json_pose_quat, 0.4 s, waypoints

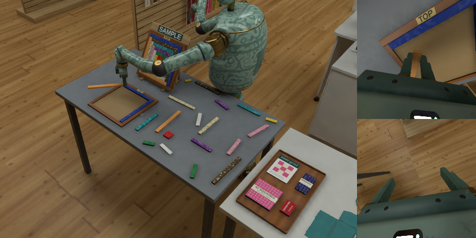R 492 -516 154, 33 -19 -93, -43 -90 3, 110. L 573 385 86, 0 1 -100, -55 83 1, 20. Base. Camera -450 1771 1313, 32 -67 -67, -90 -43 0
{"right": {"position": [0.492, -0.516, 0.154], "rotation": [0.058, 0.958, -0.211, 0.184], "gripper": 0.110}, "left": {"position": [0.573, 0.385, 0.086], "rotation": [0.000, -0.288, 0.958, 0.004], "gripper": 0.020}, "base": [0.000, 0.000, 0.000]}

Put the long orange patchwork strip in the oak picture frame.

{"left": {"position": [0.614, 0.364, 0.066], "rotation": [0.007, -0.552, 0.834, 0.005], "gripper": 0.011}}
